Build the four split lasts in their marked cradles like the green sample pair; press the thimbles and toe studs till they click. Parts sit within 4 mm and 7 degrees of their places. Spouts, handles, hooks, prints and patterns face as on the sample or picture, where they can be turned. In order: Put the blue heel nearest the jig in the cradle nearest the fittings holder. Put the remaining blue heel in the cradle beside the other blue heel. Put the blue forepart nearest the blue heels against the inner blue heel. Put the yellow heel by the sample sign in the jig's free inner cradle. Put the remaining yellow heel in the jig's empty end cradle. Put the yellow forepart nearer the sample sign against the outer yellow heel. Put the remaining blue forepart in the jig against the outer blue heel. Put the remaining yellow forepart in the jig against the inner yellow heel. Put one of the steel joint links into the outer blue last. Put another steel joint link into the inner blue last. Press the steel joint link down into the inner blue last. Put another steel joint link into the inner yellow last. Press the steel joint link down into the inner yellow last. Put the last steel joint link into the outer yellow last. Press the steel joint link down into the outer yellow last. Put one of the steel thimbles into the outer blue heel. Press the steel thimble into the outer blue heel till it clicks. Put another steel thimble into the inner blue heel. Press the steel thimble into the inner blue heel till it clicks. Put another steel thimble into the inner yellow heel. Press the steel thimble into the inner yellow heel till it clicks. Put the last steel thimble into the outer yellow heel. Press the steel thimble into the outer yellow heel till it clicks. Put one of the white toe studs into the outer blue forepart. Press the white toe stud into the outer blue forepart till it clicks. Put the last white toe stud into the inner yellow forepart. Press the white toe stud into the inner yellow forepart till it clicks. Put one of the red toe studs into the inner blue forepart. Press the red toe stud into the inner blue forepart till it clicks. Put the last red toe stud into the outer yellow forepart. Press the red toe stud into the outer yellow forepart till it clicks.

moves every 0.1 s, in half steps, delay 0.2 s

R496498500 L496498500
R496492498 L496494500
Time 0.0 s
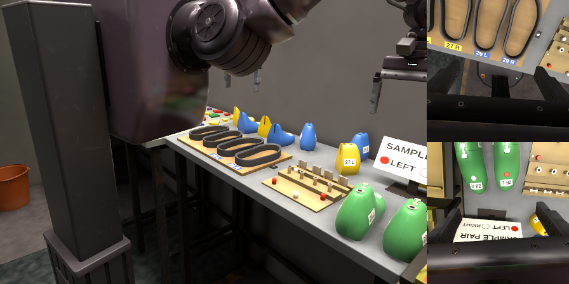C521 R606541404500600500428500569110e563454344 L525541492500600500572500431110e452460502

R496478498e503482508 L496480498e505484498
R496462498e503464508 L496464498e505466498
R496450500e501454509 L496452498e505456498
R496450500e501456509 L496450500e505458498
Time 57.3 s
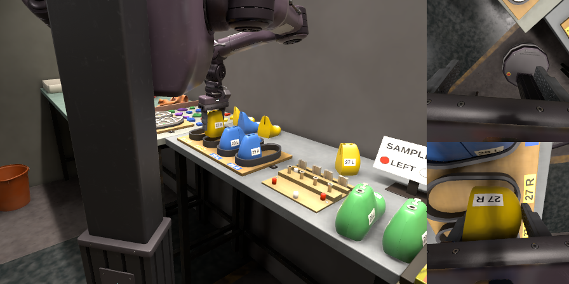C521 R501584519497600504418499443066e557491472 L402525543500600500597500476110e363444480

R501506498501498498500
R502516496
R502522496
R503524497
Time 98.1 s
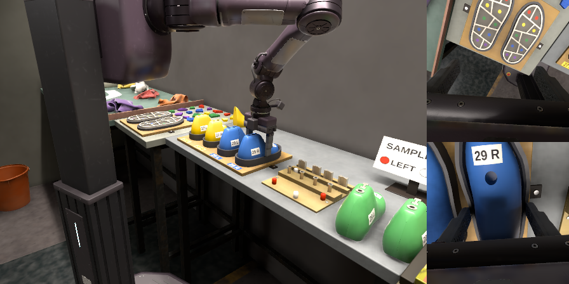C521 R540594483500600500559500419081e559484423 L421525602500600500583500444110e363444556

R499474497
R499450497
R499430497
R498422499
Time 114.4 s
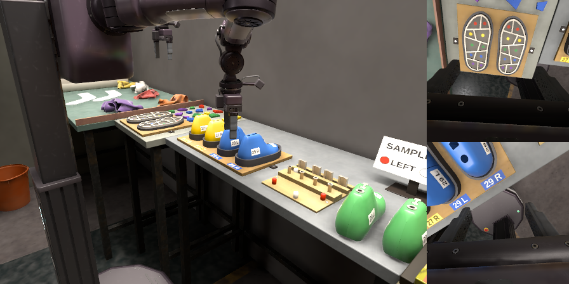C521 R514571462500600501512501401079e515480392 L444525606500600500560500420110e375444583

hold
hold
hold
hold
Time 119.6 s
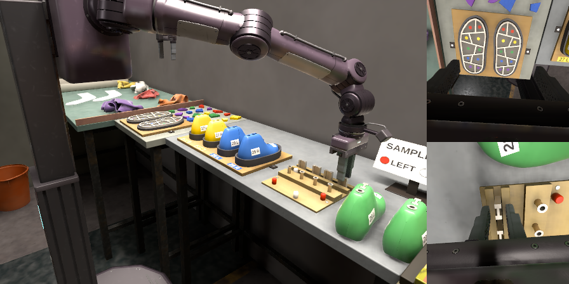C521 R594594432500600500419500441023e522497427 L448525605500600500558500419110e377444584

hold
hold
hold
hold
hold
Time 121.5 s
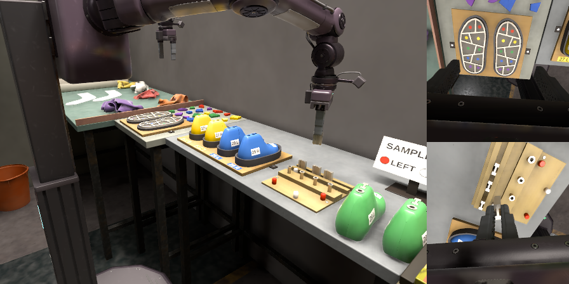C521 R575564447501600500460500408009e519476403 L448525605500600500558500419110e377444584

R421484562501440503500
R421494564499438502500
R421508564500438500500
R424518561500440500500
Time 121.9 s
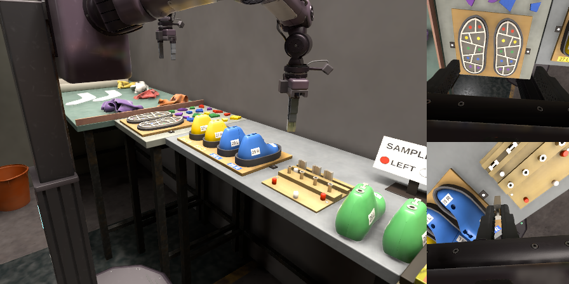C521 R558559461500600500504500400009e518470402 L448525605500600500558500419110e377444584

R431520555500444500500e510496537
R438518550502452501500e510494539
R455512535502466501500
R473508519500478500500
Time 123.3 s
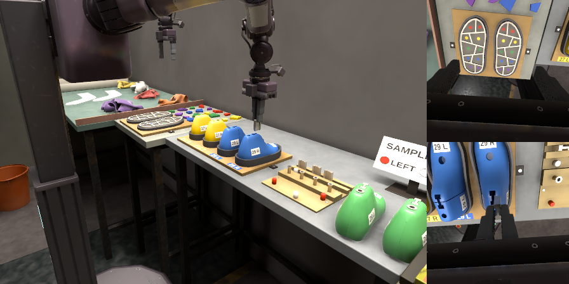C521 R537565479500600501559500419009e520469411 L448525606500600500558500419110e377444584

hold
hold
R496500500
R495502502
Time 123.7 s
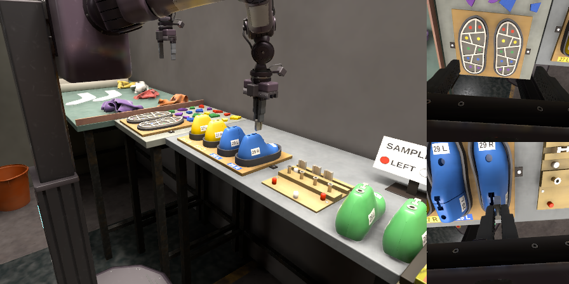C521 R538565479500600501559500419009e520469411 L448525606500600500558500419110e377444584

R494502504501500498500
R493502506
R493504506501500498500
R494506504501502498500
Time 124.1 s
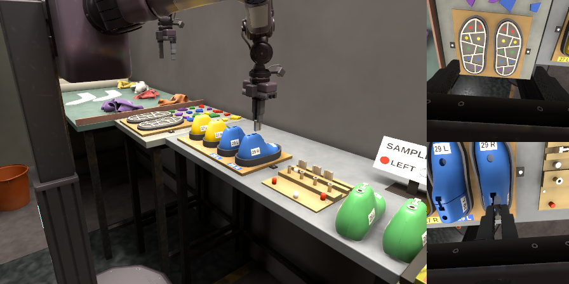C521 R538565479501600501559500419009e521469412 L448525606500600500558500419110e377444584

R497508503
R498510499
R499510497
R499510497
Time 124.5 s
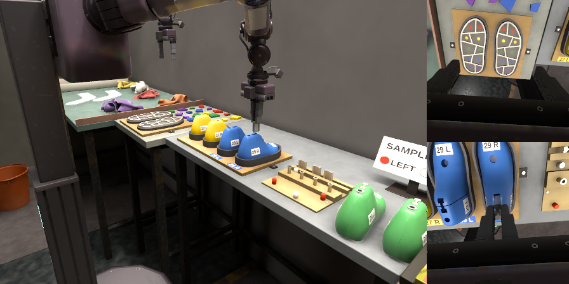C521 R537567481502600501558500419009e521469413 L448525606500600500558500419110e377444584

R498510499
R496512498
R499518497
R499522497
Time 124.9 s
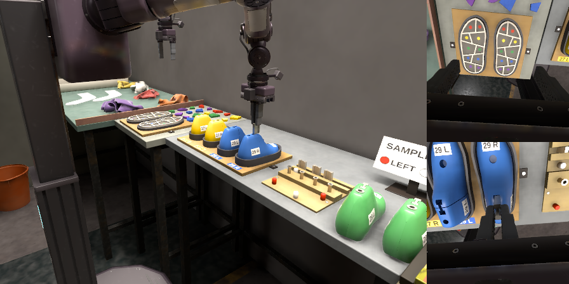C521 R537568481502600501558500419009e521470413 L447525605500600500558500418110e377444584

R497528497
R497532497
R498536495
R502500496
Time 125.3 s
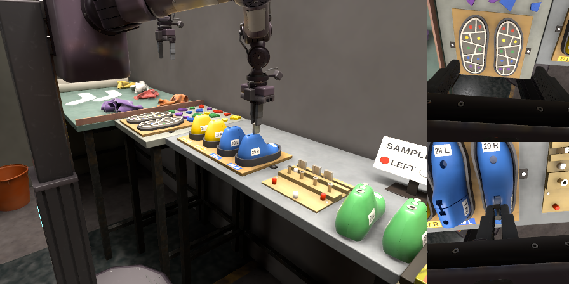C521 R537569481503600501558499419009e521470414 L447525605500600500558500418110e377444584

R500500496
hold
hold
hold
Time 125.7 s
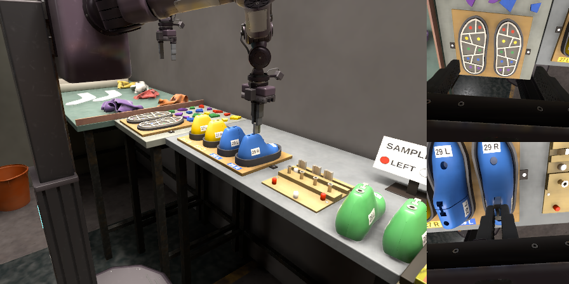C521 R538569481501600501558500419009e521471414 L448525606500600500558500418110e377444584

hold
R495504496
R497510497
R497514497
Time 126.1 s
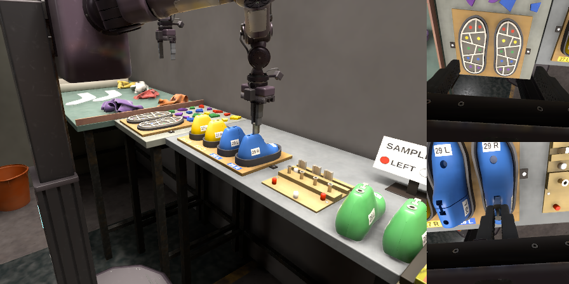C521 R537569481502600501558500419009e521471413 L447525605500600500558500419110e377444584

R497520497
R497526497 L501500498
R497528497
R497530497
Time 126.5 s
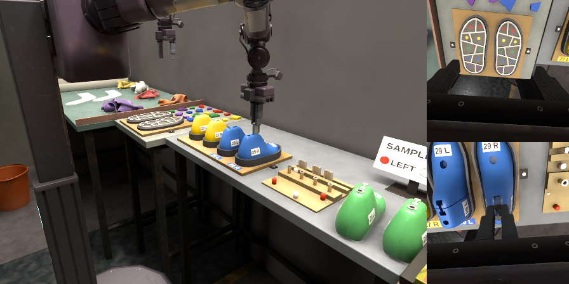C521 R537569481503600501558499419009e521471413 L447525605500600500558500419110e377444584

hold
R498530495
hold
R498528495
R498522495
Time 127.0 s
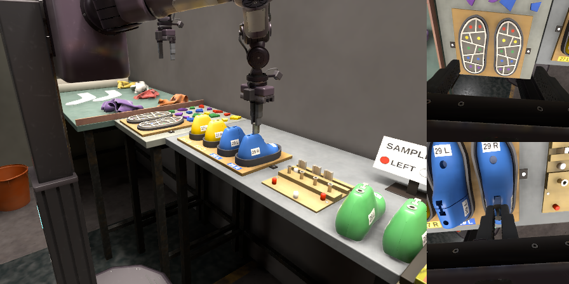C521 R537569481503600501558499419009e521471414 L447525605500600500558500418110e378444584

R496514494
R496504494500500500500
R493492495
R493484495
R495478496
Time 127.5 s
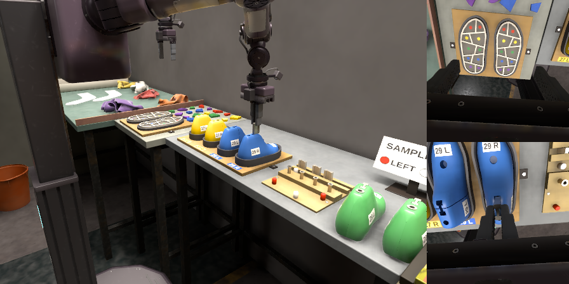C521 R537569481503600501558499419009e521471413 L448525606500600500558500419110e377444584

R495486496
hold
hold
hold
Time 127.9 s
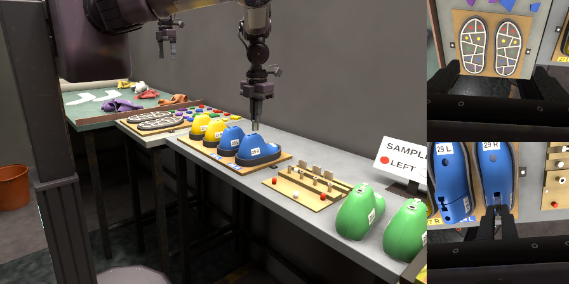C521 R536566480503600501558499419009e521470412 L447525605500600500558500419110e377444584

hold
hold
hold
hold
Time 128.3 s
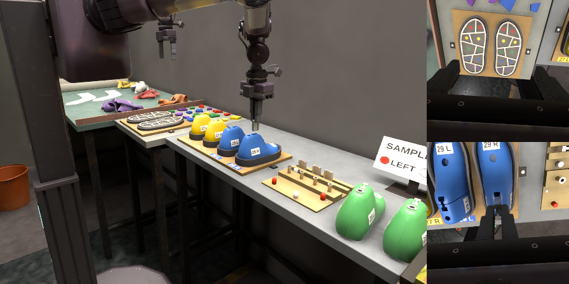C521 R536566481502600501558499419009e521470412 L448525606500600500558500419110e377444584

hold
hold
R499500497
R499500497501500498500
R499500497503498499500
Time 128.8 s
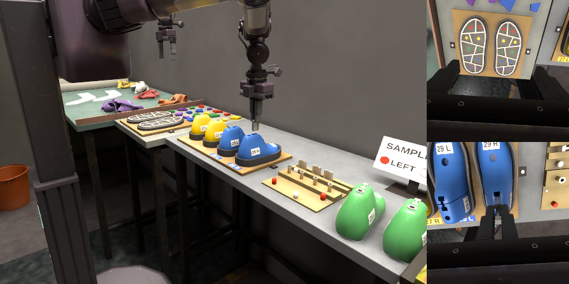C521 R536566480502600501558499419009e521470412 L448525606500600500558500419110e377444584

R498500499504498500500
R500502500505498498500
R500504500
R499508497
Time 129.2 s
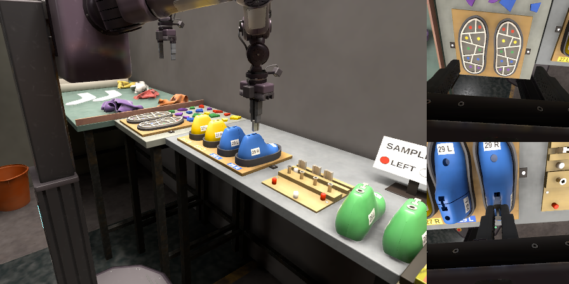C521 R536566481503600503559500419009e521470411 L448525606500600500558500419110e377444584

R499510497
R498510499
R498510499
R499510497
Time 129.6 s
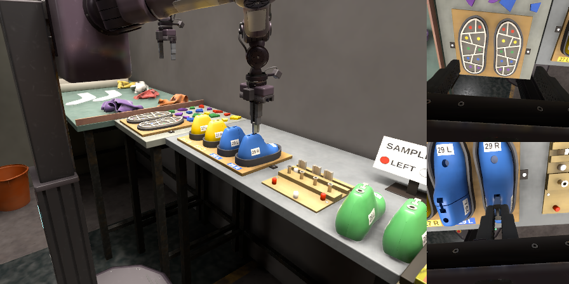C521 R537568481504600504559501419009e521471410 L448525606500600500558500419110e377444584

R499508497
R499508497
R499510497
R499510497
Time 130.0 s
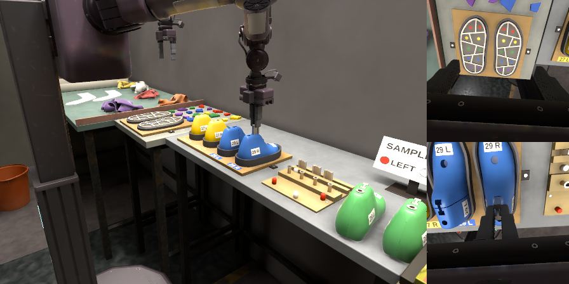C521 R537570481504600504559501419009e521472411 L447525606500600500558500419110e377444584

R499510497
R499510497
R499510497
R499510497
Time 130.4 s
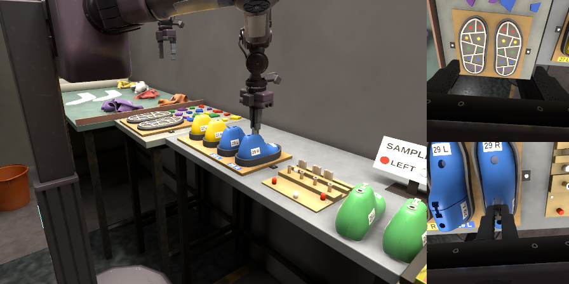C521 R537573481504600504559501419009e521473411 L448525606500600500558500419110e377444584

R499510497
R499508497
R499506497
R499506497
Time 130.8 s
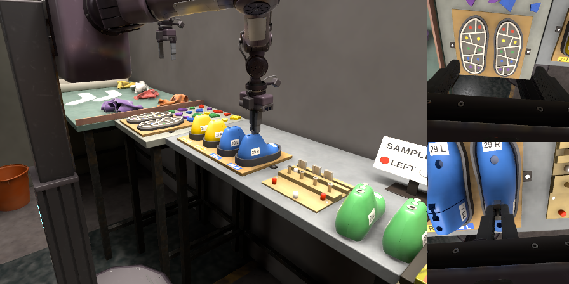C521 R537575481504600504559501419009e521474412 L448525606500600500558500419110e377444584

hold
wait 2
R499500497500500500510
Re501494507
hold
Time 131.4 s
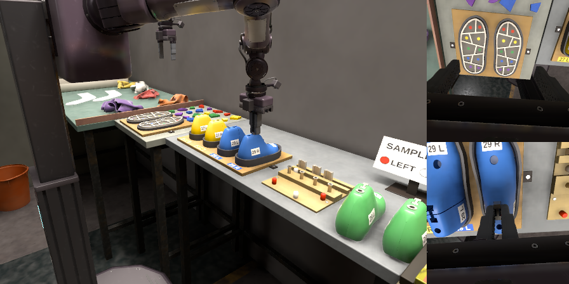C521 R537576481504600504559501419009e521475412 L448525606500600500558500419110e377444584

R499498497
hold
hold
R498492499
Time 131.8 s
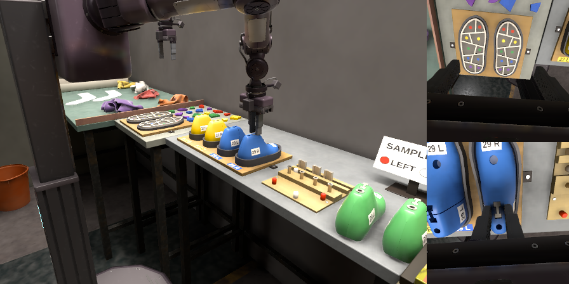C521 R537576481504600504559501419019e521474412 L448525606500600500558500419110e377444584

R499482497
R501482492499500502500
R508488482496500505500
R510500481493500506500
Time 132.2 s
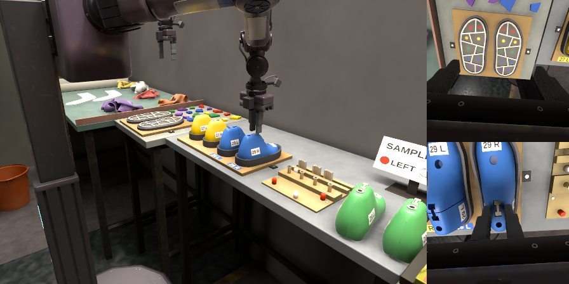C521 R537574480503600504559501419019e521473412 L448525606500600500558500419110e377444584

R507514488
R502520496
R499518497500500500500
R497512497
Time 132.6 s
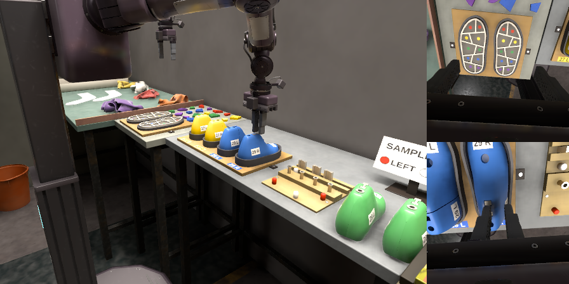C521 R539576478500600500559500419019e521473413 L448525606500600500558500419110e377444584

hold
hold
hold
R498496495
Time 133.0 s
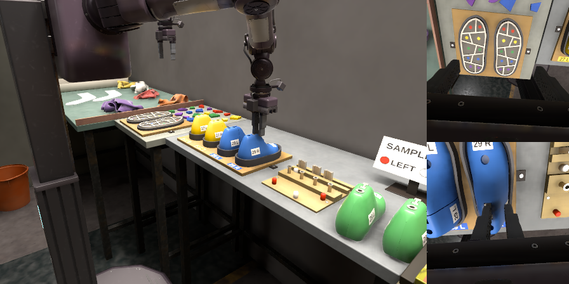C521 R539577478501600501559500419019e522474413 L447525606500600500558500419110e377444584

R501486492497504501500
R515478485500518500500
R533478473501534498504
R554484455500552500500
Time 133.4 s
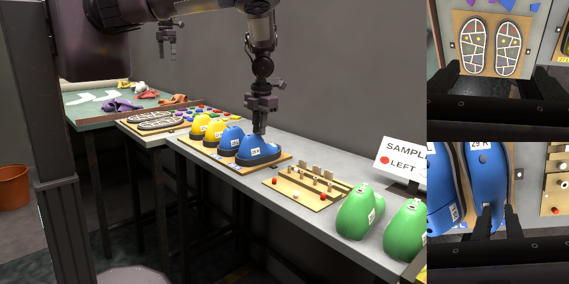C521 R540575477500600500557500418019e521474413 L448525606500600500558500419110e377444584

R570490443500568500500
R579502436500576500500e497510486
R582512435500578500500e500510496
R582520435500578500500
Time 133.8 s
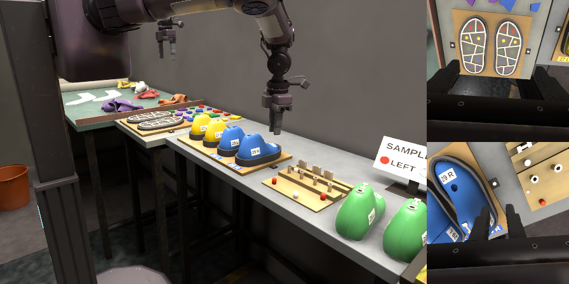C521 R552572467500600500517500401023e520474407 L447525605500600500558500419110e377444584

R581520437500578500500
R579524438499578497500
R576530439499574497500
R568536446501566498500
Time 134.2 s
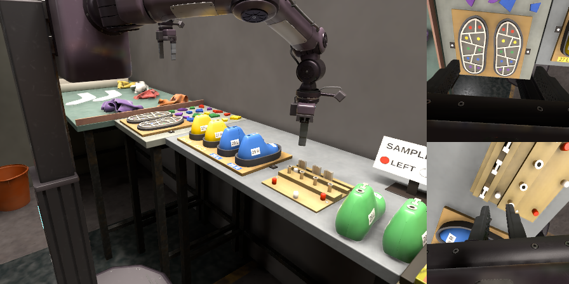C521 R571577453499600500458500409023e520478406 L448525605500600500558500419110e377444584

R555540456500556500500
R534536471498536499500
R516526487499518497500
R504512495
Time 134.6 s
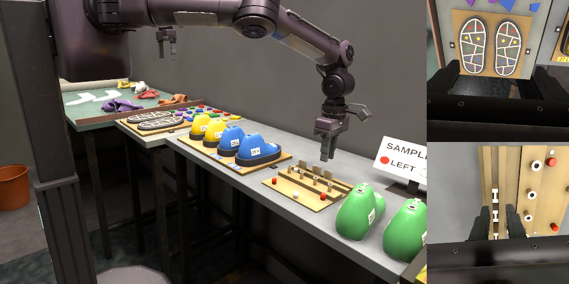C521 R585585442499600500422499438023e522485414 L448525605500600500558500419110e377444584

hold
hold
R496498498
hold
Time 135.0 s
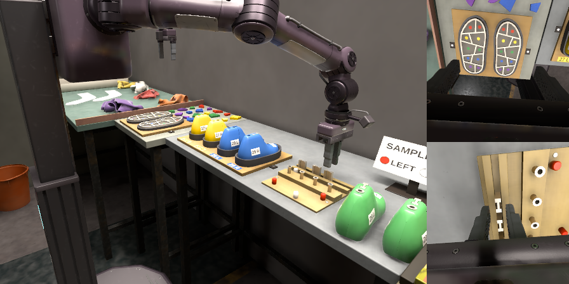C521 R587588441500600500419500442023e522488417 L448525605500600500558500418110e377444584

hold
hold
R494496500
R494496500
